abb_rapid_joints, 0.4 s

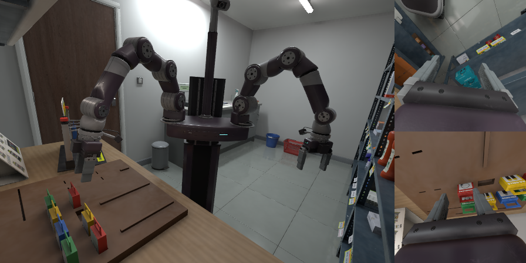R joints 33 28 29 88 -11 22 22, 441 -454 114, 16 -19 -97, 72 69 -2, 59. L joints 43 14 39 95 0 31 -43, 323 432 115, 0 0 -100, 0 100 0, 94. Torso joints 769. Base. Camera 989 -123 438, -96 7 -28, 5 100 7
T_ROB_R: MoveAbsJ [33.0,27.8,28.6,88.5,-10.8,21.8,22.5], vmax, fine, tool0;
T_ROB_R: g_MoveTo 58.7;
T_ROB_L: MoveAbsJ [43.0,14.5,39.0,95.5,0.0,31.1,-43.0], vmax, fine, tool0;
T_ROB_L: g_MoveTo 94.0;
Set_torso [769.5];
Set_base [0.0,0.0,0.0];

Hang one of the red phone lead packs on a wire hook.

T_ROB_R: MoveAbsJ [30.7,25.4,33.8,88.2,-23.0,13.7,36.4], vmax, fine, tool0;
T_ROB_L: MoveAbsJ [43.0,14.5,39.0,95.4,0.0,31.2,-43.0], vmax, fine, tool0;
Set_base [0.3,0.1,0.0];
